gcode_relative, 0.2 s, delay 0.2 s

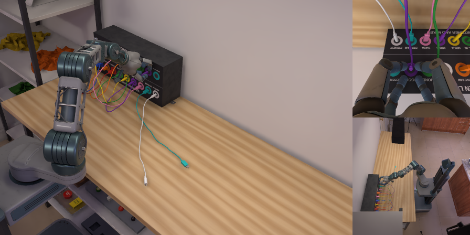R 705 49 184, 75 -2 -66, 48 69 53, 34, tips 0 -26 158, 25 0 157, 0 28 158, -27 0 159. Base. Camera -324 -940 1026, 63 48 -62, 64 -77 5

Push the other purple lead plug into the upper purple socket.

G91 G1 X-0.6 Y-0.6 Z-1.2 A-0.1 B-2.2 C0.0 S38.0
M100 (middle) 0.0 -2.2 -0.8
M100 (ring) 2.5 0.0 -1.5
